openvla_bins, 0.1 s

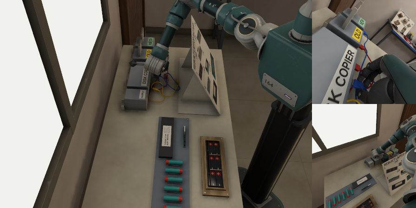R 8 -142 1493, 5 57 82, 18 -82 55, 9, tips 15 36 123, 24 62 125, 6 59 125, -10 42 56, -22 42 51. Base. Camera 1012, 1 -70 -71

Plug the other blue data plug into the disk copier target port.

127 128 128 128 128 128 0 128 128 128 128 128 128 128 128 128 128 128 128 128 128 128 128 128 128
